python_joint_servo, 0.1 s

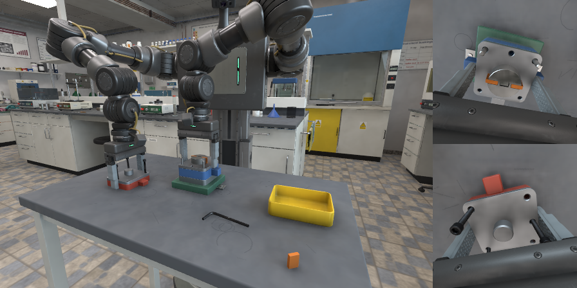R joints 99 24 -124 113 -59 -4 -85, 460 -196 13, 0 0 -100, 98 -17 0, 92. L joints 102 0 -111 111 -67 4 10, 413 16 72, 0 0 -100, -17 -99 0, 90. Torso joints 757. Camera 987 234 267, -94 -27 -23, -27 96 0
right.servo_j([1.730, 0.423, -2.169, 1.972, -1.024, -0.064, -1.480])
right.gripper.move(0.092)
left.servo_j([1.777, -0.004, -1.936, 1.932, -1.163, 0.065, 0.168])
left.gripper.move(0.090)
torso.move(0.757)

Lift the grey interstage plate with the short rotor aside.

right.servo_j([1.727, 0.423, -2.170, 1.973, -1.025, -0.068, -1.480])
right.gripper.move(0.110)
left.servo_j([1.778, -0.006, -1.934, 1.933, -1.163, 0.066, 0.171])
left.gripper.move(0.080)
